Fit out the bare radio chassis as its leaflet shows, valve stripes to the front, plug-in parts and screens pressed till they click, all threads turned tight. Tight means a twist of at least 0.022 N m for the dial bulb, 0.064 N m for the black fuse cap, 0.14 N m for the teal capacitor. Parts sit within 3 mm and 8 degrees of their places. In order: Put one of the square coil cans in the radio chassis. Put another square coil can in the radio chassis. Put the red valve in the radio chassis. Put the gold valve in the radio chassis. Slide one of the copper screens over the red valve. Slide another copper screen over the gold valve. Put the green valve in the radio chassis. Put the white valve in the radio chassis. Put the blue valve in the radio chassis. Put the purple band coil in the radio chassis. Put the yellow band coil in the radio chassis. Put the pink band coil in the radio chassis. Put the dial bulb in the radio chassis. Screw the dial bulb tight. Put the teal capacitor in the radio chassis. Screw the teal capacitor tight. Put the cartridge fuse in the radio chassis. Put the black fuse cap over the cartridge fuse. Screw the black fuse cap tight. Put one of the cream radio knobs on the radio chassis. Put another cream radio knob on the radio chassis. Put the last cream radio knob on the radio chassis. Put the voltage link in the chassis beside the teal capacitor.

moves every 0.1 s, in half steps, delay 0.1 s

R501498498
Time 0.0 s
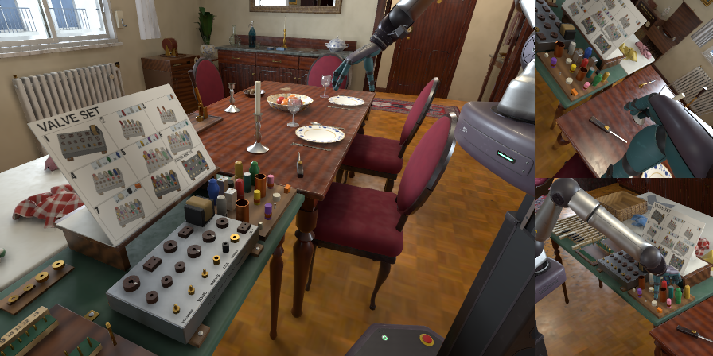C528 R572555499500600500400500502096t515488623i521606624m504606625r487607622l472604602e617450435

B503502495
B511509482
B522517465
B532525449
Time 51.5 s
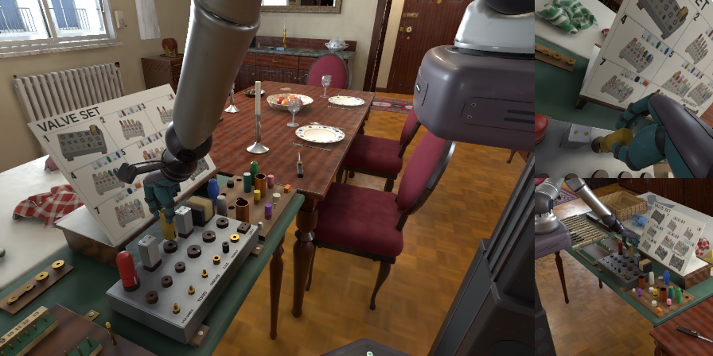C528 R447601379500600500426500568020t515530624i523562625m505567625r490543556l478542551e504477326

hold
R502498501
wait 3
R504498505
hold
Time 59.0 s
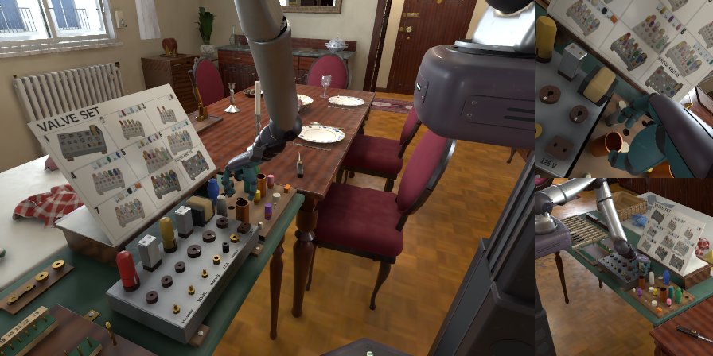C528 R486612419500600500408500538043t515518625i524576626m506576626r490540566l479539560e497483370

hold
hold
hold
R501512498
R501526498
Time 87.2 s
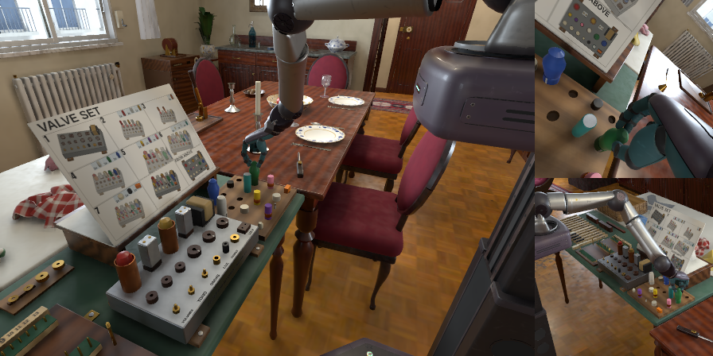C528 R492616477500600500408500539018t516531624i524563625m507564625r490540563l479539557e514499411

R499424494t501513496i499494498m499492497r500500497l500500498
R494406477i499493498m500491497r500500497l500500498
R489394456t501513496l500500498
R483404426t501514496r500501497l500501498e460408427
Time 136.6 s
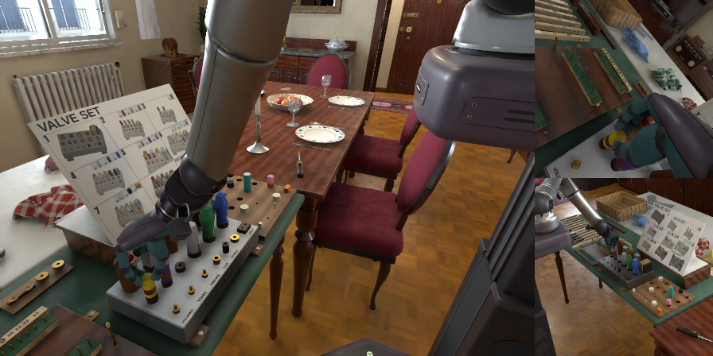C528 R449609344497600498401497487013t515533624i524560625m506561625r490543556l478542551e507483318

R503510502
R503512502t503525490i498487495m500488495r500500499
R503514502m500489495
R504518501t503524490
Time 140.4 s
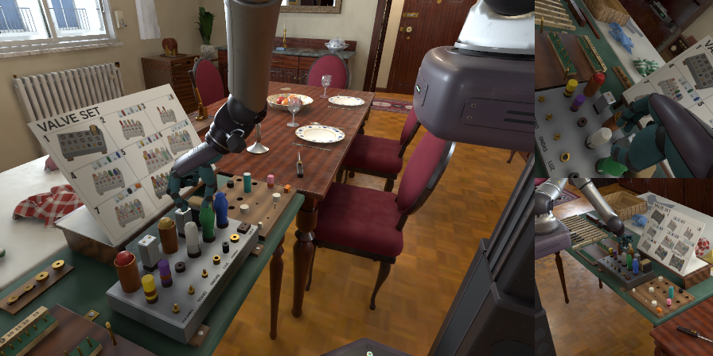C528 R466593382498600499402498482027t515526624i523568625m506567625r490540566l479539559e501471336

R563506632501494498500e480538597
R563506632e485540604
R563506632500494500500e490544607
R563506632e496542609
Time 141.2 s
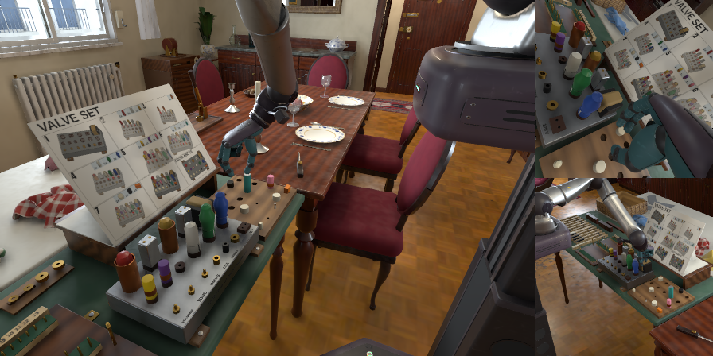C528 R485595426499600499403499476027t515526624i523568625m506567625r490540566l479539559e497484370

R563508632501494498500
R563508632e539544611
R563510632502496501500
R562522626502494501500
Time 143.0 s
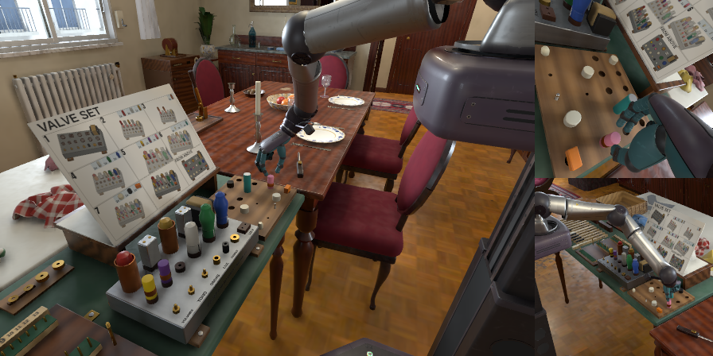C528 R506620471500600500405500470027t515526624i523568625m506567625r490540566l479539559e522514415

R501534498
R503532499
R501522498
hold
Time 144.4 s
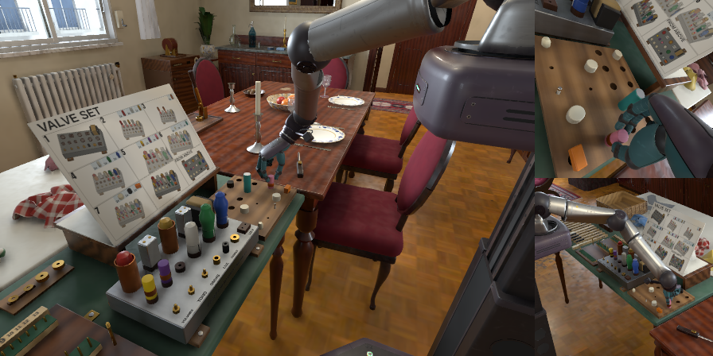C528 R506626471500600500405500470016t515530624i524562626m506562625r490540566l479539559e525518416

Rt501517494i499491497m500493497r500500497
R501490498t502519493i498490496m499492496r500500497l501500497
R501476498t502519493i498489496m499491496r500500497
R501450498t502518494r500500497l501501497e476472489
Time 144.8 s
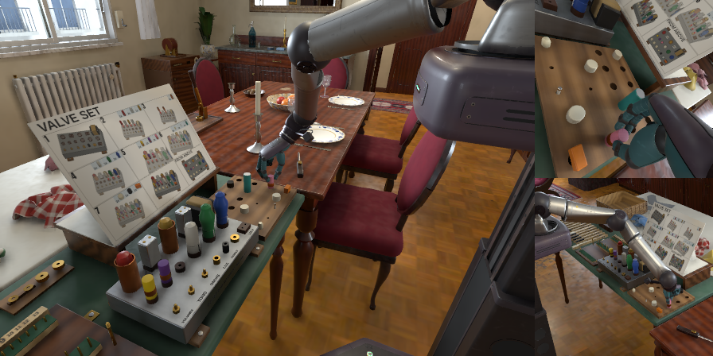C528 R506626471500600500405500470013t515533623i524561625m506561624r490540563l479539557e525518416

R501424498r500500497
R495402489r500500497l500500498
R489388471r500501497l500500498
R477388445
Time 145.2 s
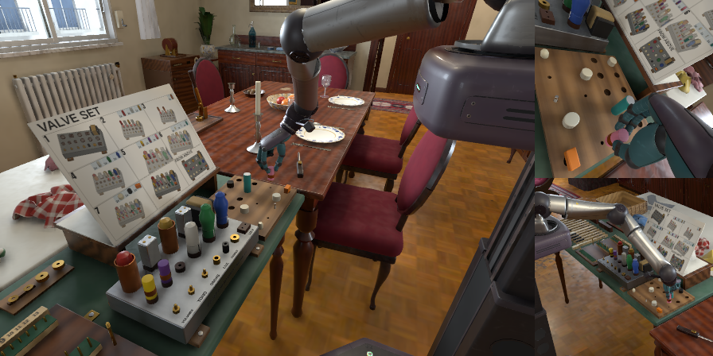C528 R506616471500600500404500470013t516533624i524561625m506561624r490540560l479540554e520511414

R466400422
R456420400t501518494r499501498l500501499e432428408
R449440386e437440397
R446454379e444446390
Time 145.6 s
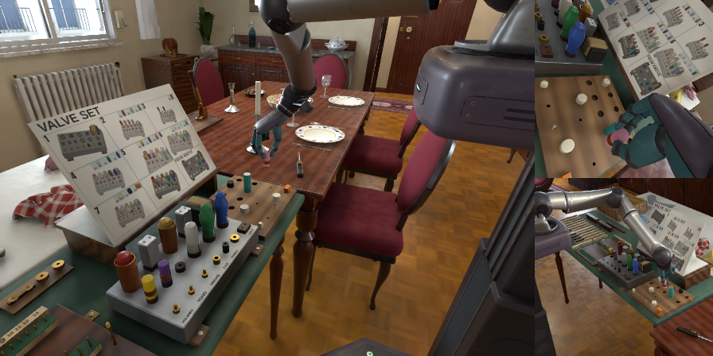C528 R501599461500600501404500470013t515533624i524561625m506561624r490541557l479540552e508497403

R444464375i498489496r500501499l500501499e453448388
R444468375
R444470375
R447468375e477450388
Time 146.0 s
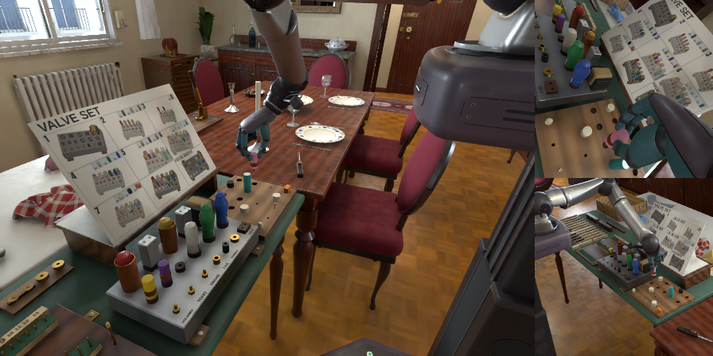C528 R492592441500600501404500470013t515533624i523561625m506561624r490542556l478542551e500488384

R447468375e485450383
R447470375e492450383
R446472376e500452386
R446468376e507448389
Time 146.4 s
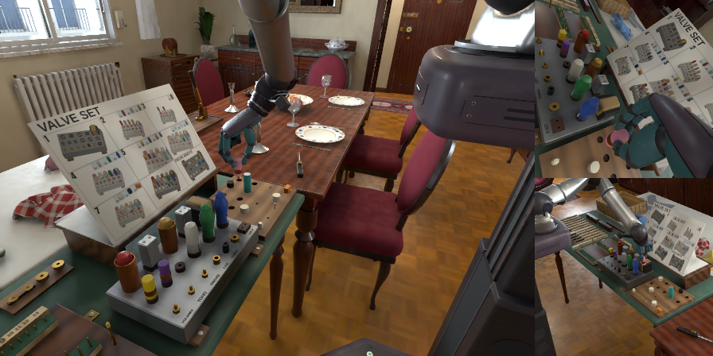C528 R483587420500600500405500470013t515533624i523561625m506561624r490542556l478542551e497479366

R446468376e514448394
R446468376e521450398
R446468376e527450400
R444472375e532454403
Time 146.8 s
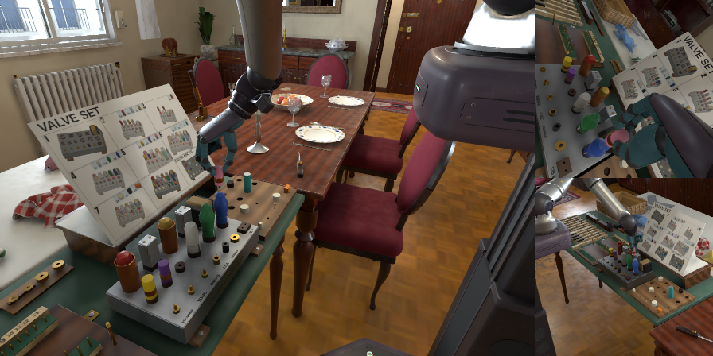C528 R473582400500600500404500470013t515533624i523561625m506561624r490542556l478542551e499470347

R444476375e536458408
R445490378e533474419
R447512382e528494427
R456548400e514528444
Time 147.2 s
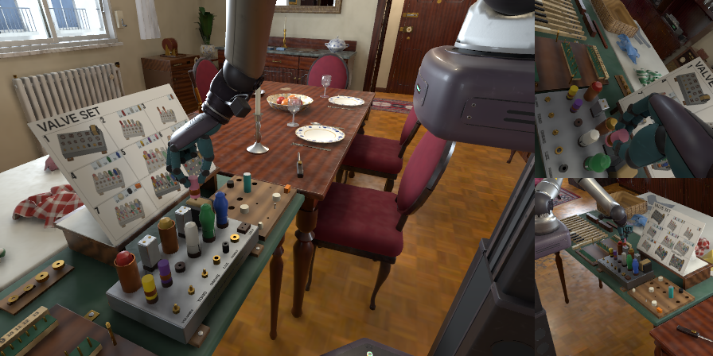C528 R464578379500600500405500470013t515533624i523561625m506561624r490542556l478542551e505463332

R469584428e499566463
R485612458e487594484
R495622482e482604502
R502610494e486594507
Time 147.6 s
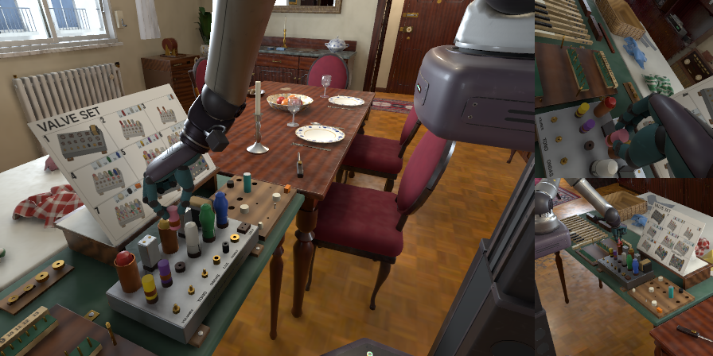C528 R457590365500600500405501470013t515533624i523561625m506561624r490542556l478542551e506471325

R503588499e490578508
R504558501
R503530502
hold
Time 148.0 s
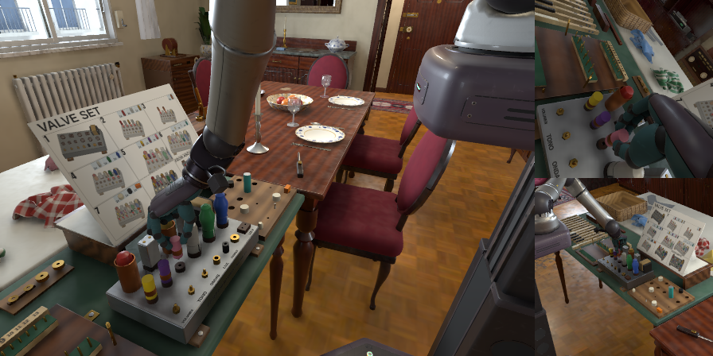C528 R457606364500600500405500470013t515533624i523561625m506561624r490542556l478542551e503485326

hold
hold
R502504501499500502500
R503508502497500501500
R503512502
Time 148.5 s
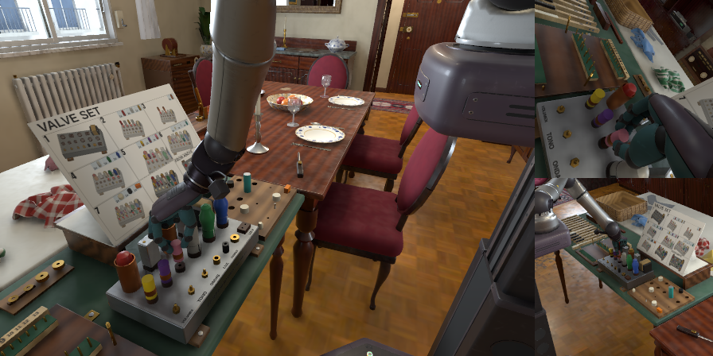C528 R457608364500600500405500470013t515533624i523561625m506561624r490542556l478542551e503486326

R503512502
R502512501
R502512501
hold
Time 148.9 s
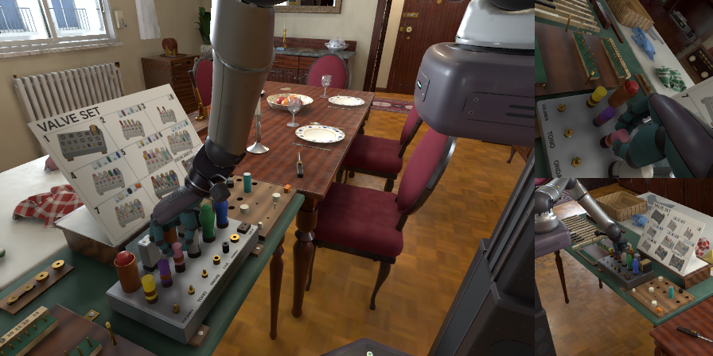C528 R457610364500600499405500470013t515533624i523561625m506561624r490542556l478542551e503488327

hold
hold
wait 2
R503500499t501522491i498486495m500490496r500501500
R503502499t502531486i497482493m500486494
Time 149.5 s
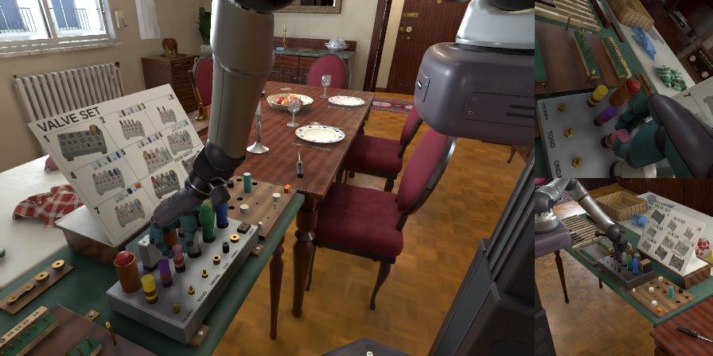C528 R457611364500600499405500470013t515533624i523561625m506561624r490542556l478542551e503489328

R503506499t503532485m500485493
R503510502i497481492
R503512502t503530486i498482492m499485493
R504514501t503528488i498483493m499486494
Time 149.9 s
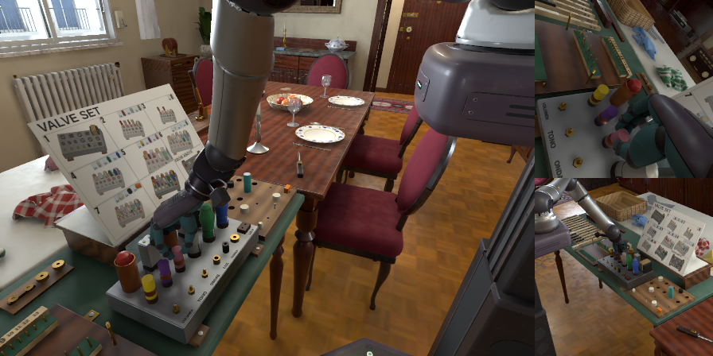C528 R457612364500600499405500470012t514534623i523560625m506561625r490543556l478542551e503490328

R504518501t503526489i497484494m499487494
R504522501t503524490i497486495m500488495
Rt503524491
R506518502i498487495
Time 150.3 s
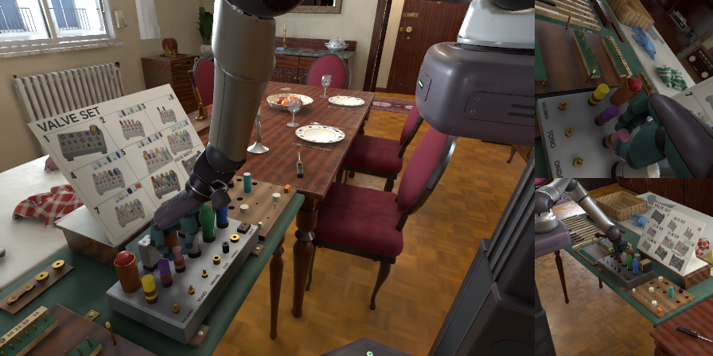C528 R457612364499600499405499470012t514533623i524559625m506560624r490543556l478542551e503491328

R504510501t504526490i497486495m499488495
R504502501
R503496499
R502494501t504527489m500487495
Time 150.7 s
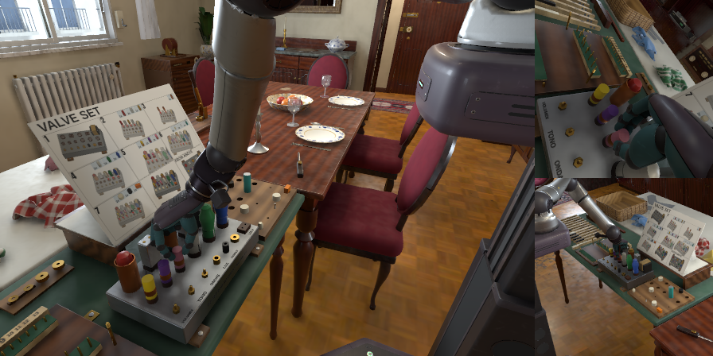C528 R457612364500600499405499470012t514533623i524559625m505560624r490543556l478542551e503490328

R502494501
hold
Rt503525490i498487495m500489495
Rt503523491i498488495
Rt503521493i498489496m500490496
Rt503520493m500491496
Rt501511497i499495498m500495498
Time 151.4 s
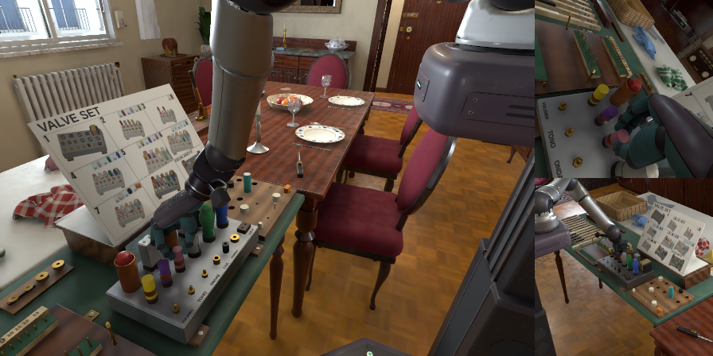C528 R457612364500600499405500470013t514532624i524560625m506560625r490543556l478542551e503490328

Rt500501500i500499500m499500500
Rt500498500i500502500m500502500
Rt500497500i500504500m500504500
Rt500497500i500504500m500504500
Ri500503500
Ri500503500r500498503l500499503
Rm501501500r500497504
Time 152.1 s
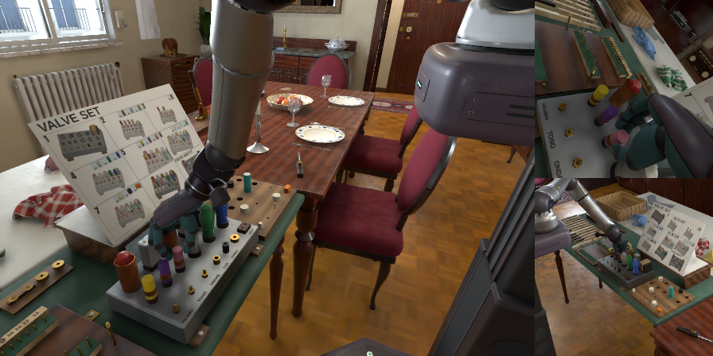C528 R457612364500600499405500470022t514528624i524564625m505565625r490543556l478542551e503489328

Rt501500500r500498506l501498506e496494509
Re485472540
R503498502l500500503
Rr500500502l500500502e476442590
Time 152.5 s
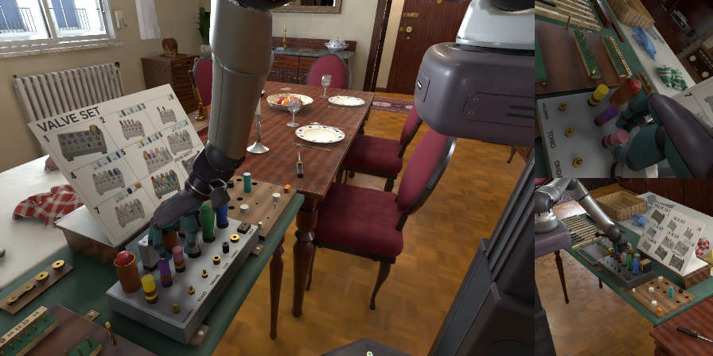C528 R457612364500600499405500470024t515528624i524566625m506566625r490540562l479539557e502488330

Rr500500502e477442605
Rr500500502e478444625
R502494501r500500502l500500501e488454610
R503478499e497452580
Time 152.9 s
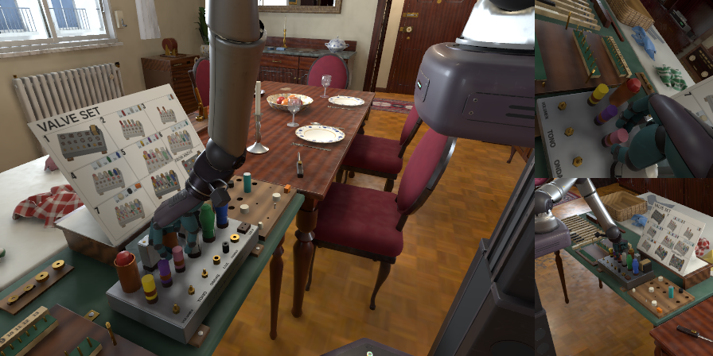C528 R457612364500600499404500470024t515528624i524566625m506566625r490540565l478539559e498480345

R506456502e503448546
R514430515501496503500e510430521
R529414532501492506500e514422519
R550420558503484509500e513434531
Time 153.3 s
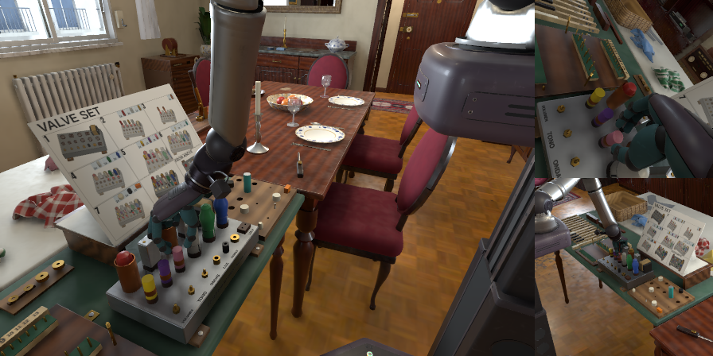C528 R458606365500600499405499470024t515528624i524566625m506566625r490540566l478539559e498471355

R570438579503476514500e509460547
R584466593505470518500
R590486599504468519500
R593502602504466519500
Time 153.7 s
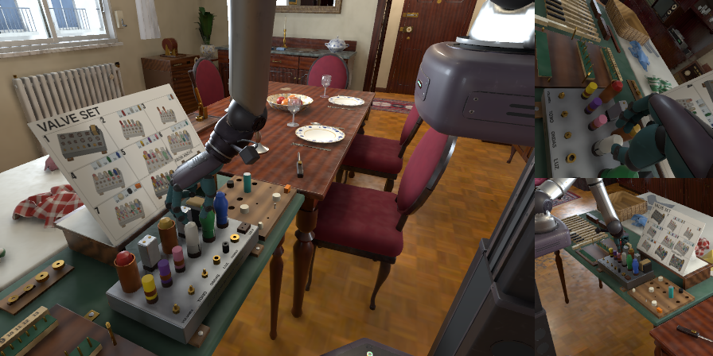C528 R467595376492600501409493459024t515528624i524566625m506566625r490540566l478539559e500463361

R594508604503466521500
R595512605502466523500
R594516604500466522500
R590526602498466521500e518584602
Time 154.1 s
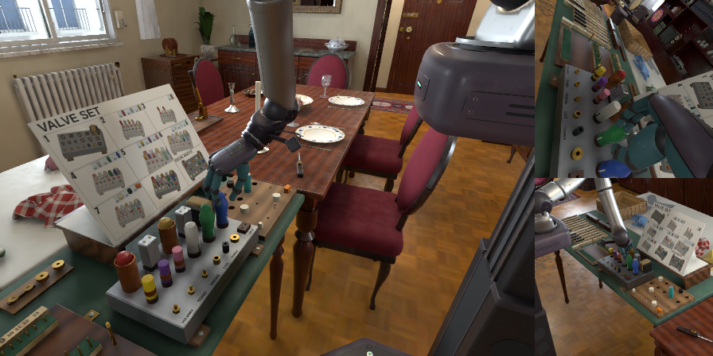C528 R481596393480598501420484442024t515528624i524566625m506566625r490540566l478539559e500470376

R586540597499468519500
R577564586499472516500
R564588570498480513500
R544608546499488509500
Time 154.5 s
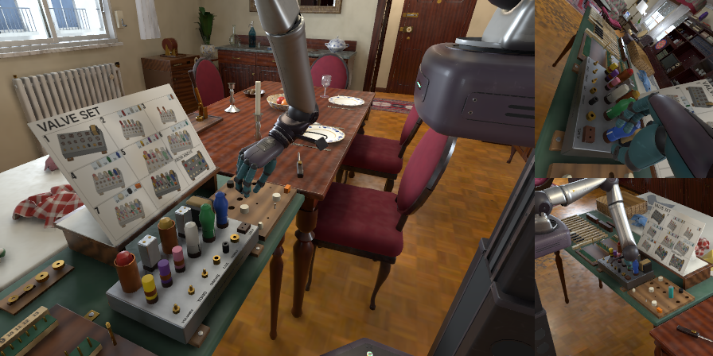C528 R494601409470595496434476429024t515528624i524566625m506566625r490540566l478539559e503484393

R525616524499494504500
R510604510
R504584501
R501552498
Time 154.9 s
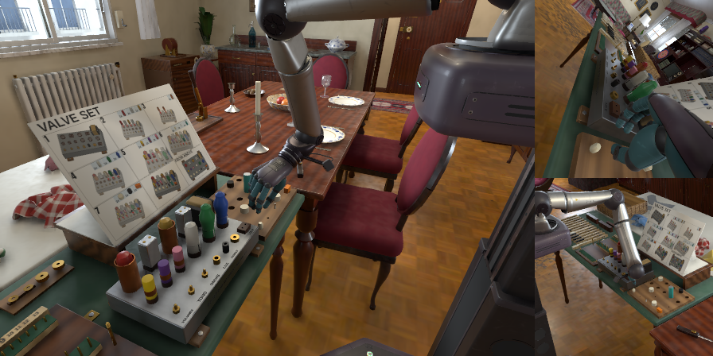C528 R500620415467594493440473425024t515528624i524566625m506566625r490540566l478539559e510503402

R501526498
hold
hold
hold
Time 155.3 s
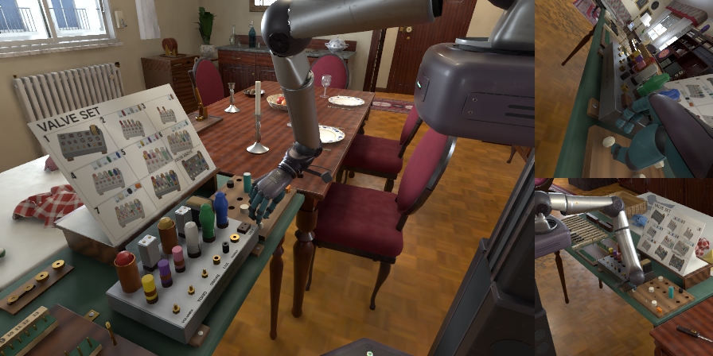C528 R500626415467594493439473425024t515528624i524566625m506566625r490540566l478539559e512509403

R503512499
R502524501t500506499i499497499m500497499r500500499
R503534499t500501500i499500500m499500500r499500500
R502532501t501509498i499495499m500496499r500500499l501500499
R503522499t500498500i500501500m500501500r500500501l501500500
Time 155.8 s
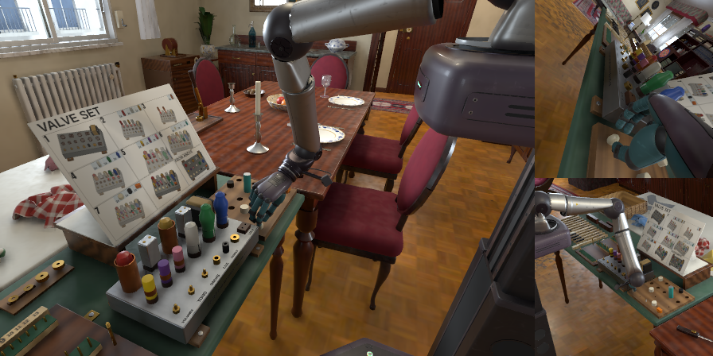C528 R500629415467594493439473425019t515531624i523565625m506565625r490540566l478539559e513511404

Rt500506498i500497499m500497499r500500499l500500499
Rt499496501i501502501m500501501r500500501l500500501
Rt500496502
Rt500495502
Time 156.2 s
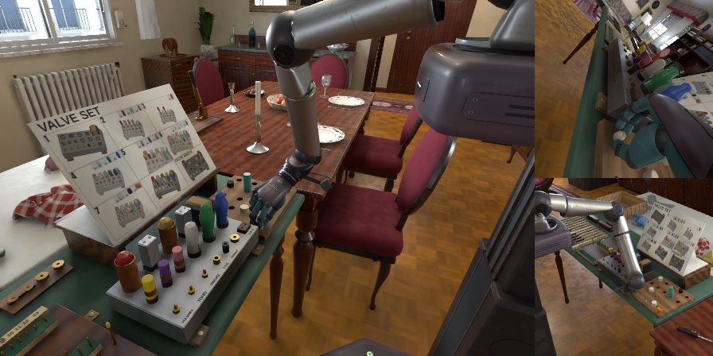C528 R500632415467594493439473425014t515534623i524563625m506563624r490540565l479539559e514514404

Rt500494501
Rt500502501i500494500m500495500
Rt500502501
Ri500494500m500495500
Rt500502499i499498499m500498499l500500499
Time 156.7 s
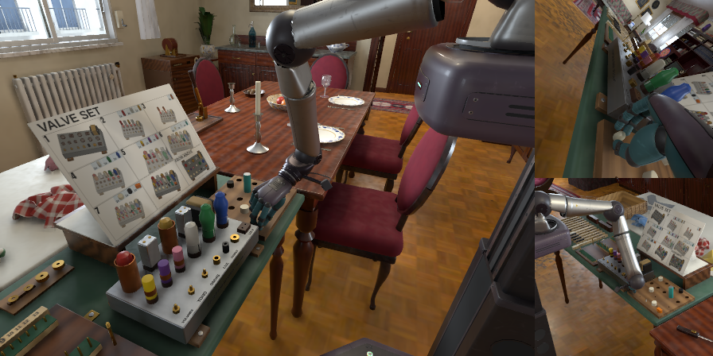C528 R500632415467594493439473425011t515534624i524561626m506561625r490540566l479539560e514513404

Rt501507498i499497499m500496498r500500498l500500498
Rt501512496i499495498m500494497r500500497l501500497
R501492498t501512496i499494498r500500497
R501476498t501512496i499494498m500493497r500500497l501501497
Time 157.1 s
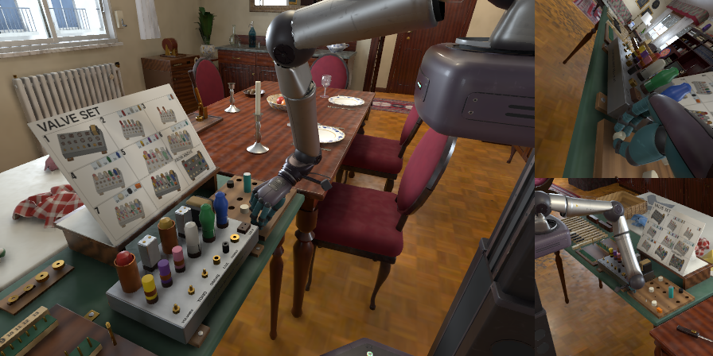C528 R500632415467594493439473425008t515536624i524558625m506559625r490540565l479539558e514514404

R497448493t500507498i499496499m500495499r500500497
R491420484500496500500r500500497l500500498
R480406462500486500500m499495498r500500497l500500498
R466408433500470500500l500500498
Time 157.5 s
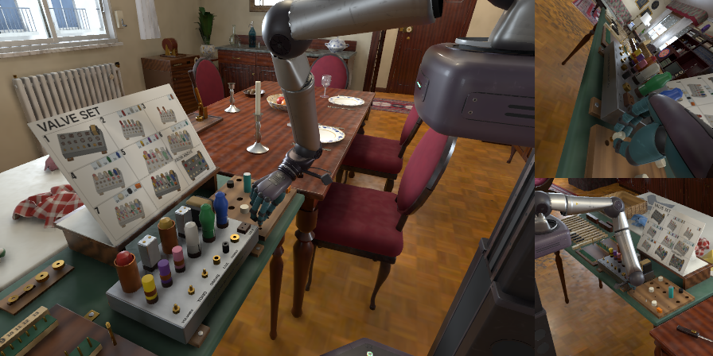C528 R499626414467594493439473425008t515536624i524558625m507559626r490540561l479540555e511508403

R450424406500456500500t501509497r500501497l500501498e447436414
R440446389498446499500t501511496i499495498m500495497l500501498e452458400
R436466380498440499500t501513496i499494498m500494497
R433478378498438499500t500508498i499496499m500496499r500501499l500501499
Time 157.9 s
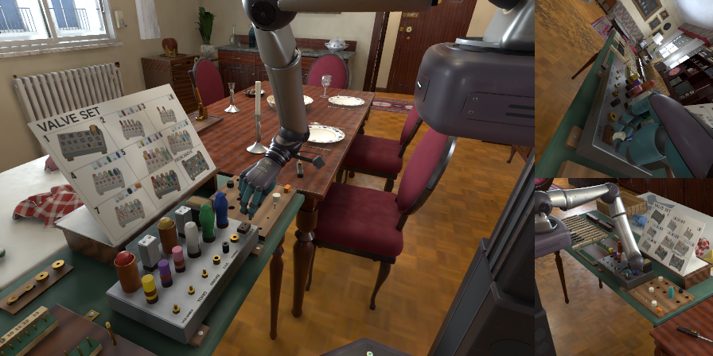C528 R492613401469594487456473414007t515536624i524558625m506559625r490541558l479541552e503496391

R436490377500440500500
R435498381500442500500m500496498r499501499
R446510398499452502500t500507498i500497499r499501499
R460522427499468502500t500506498r500502499
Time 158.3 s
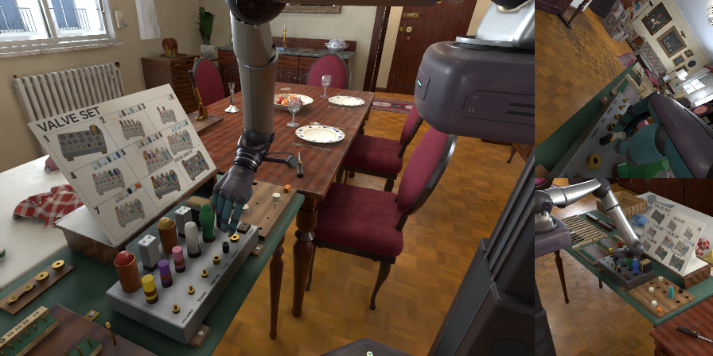C528 R483610383475594478484473405008t515536624i523558625m506559625r490541557l478542551e498494374

R480526458500484500500
R492518483500494500500i499498499m500497499
Rt500507498
Rt500508498i499497499m500496499
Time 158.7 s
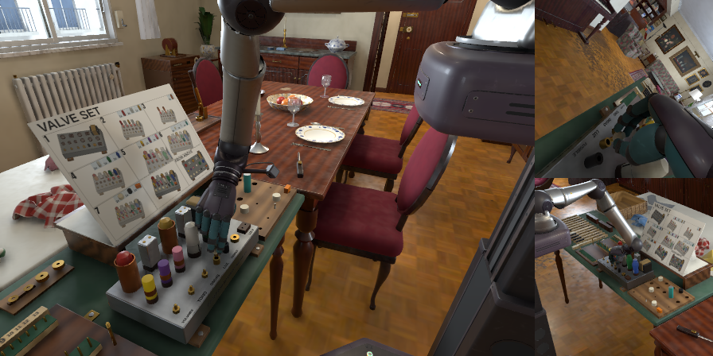C528 R476614371479594474502473404008t515536624i524558625m506559625r490543556l478542551e498497368

Rt500508497
Rm500495498
hold
hold
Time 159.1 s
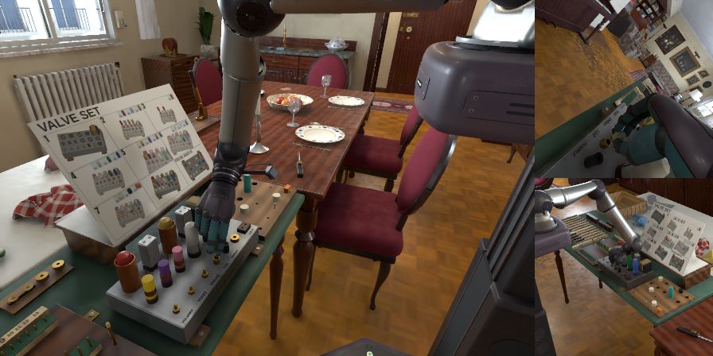C528 R476614370479594473502473404008t515536624i524558625m506559625r490543556l478542551e498498368

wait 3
R503502502501500503500
R503506502499500504500
R503510502
R503510499
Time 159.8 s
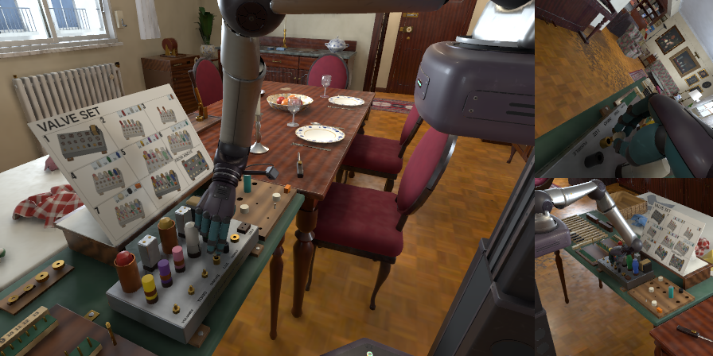C528 R476615371478594474502473404008t515536624i524558625m506559625r490543556l478542551e498498368

R503508499
R503506499500504500500
R503504499500522500500t500509498
R507504497500548500500t500510497i499496499m499495498
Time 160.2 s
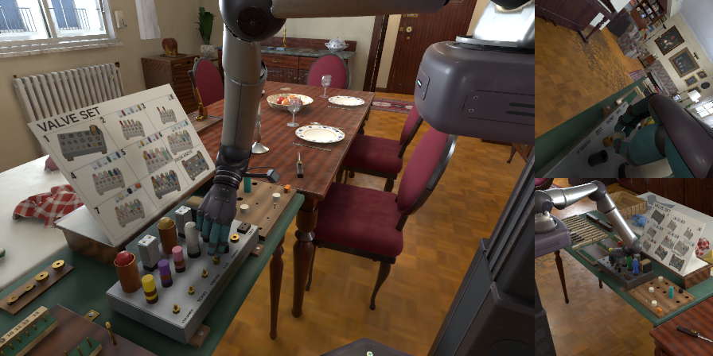C528 R476616371477594473502473404007t515536624i524558625m506559625r490543556l478542551e498499369

R509502497502584501500t501511496i499495498m499494497e497466512
R509502494502612501500t501512496
R508502491500632500500
R508502491500640500500
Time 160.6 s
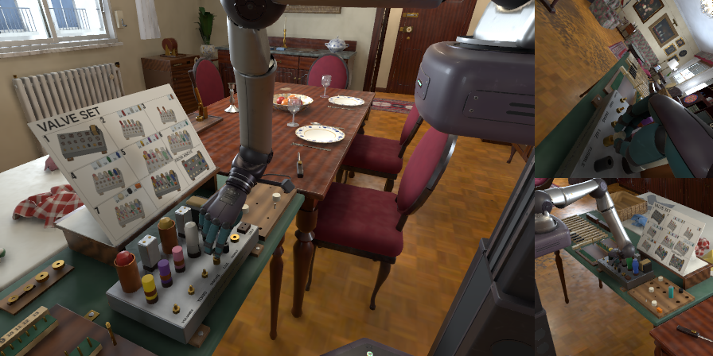C528 R477616371468593484466473410007t515536623i524558625m506558625r490543556l478542551e498494371

R507502490500640500500e500484510
R504502491501638498500
R502502489501636498500
R501502491501636498500
